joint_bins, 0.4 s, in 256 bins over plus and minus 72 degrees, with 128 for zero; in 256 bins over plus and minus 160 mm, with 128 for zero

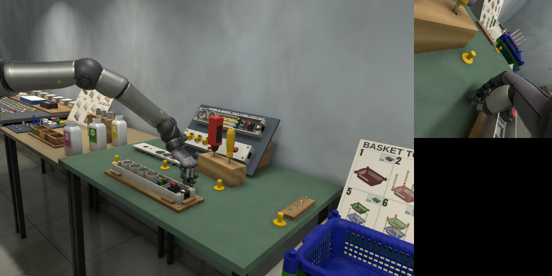R joints 107 44 14 58 -83 -49 104, 521 -527 27, 0 0 -100, 4 -100 0, 11, tips 13 23 104, 13 57 105, 6 36 58, -8 34 52. Torso joints 763. Base. Camera -147 -1194 433, 72 64 -26, 67 -74 5

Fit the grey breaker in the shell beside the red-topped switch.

135 130 125 133 126 128 126 0 128 128 128 128 128 128 128 128 125 128 128 125 128 128 128 128
